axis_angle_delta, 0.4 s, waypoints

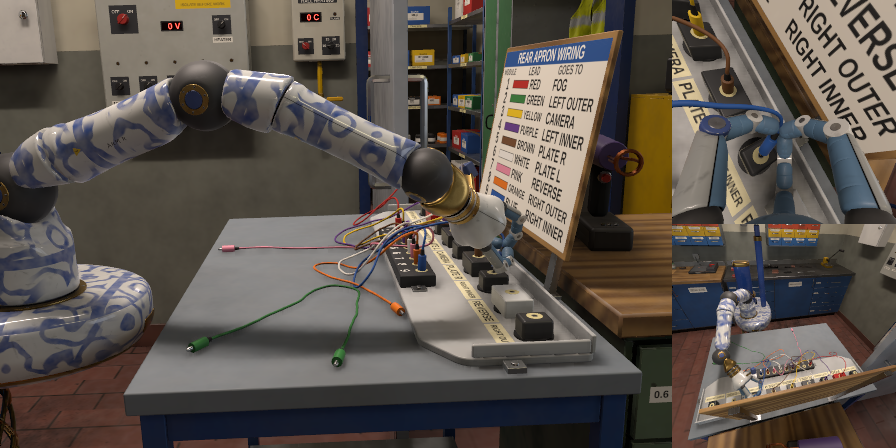R 825 17 926, 64 52 -57, 63 -77 1, 4, tips 0 -14 132, 2 2 132, -10 7 132. Base. Camera 511 -970 1203, 3 97 -22, 100 -4 -3

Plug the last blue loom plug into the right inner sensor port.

position: -1.6 -1.5 0.1; rotation: -0.61 0.79 -0.01 9.1; gripper: 0.0; thumb: 0.0 0.3 -0.1; index: -0.3 -0.2 -0.2; middle: 0.2 -0.2 -0.1
base: 0.0 0.0 0.0
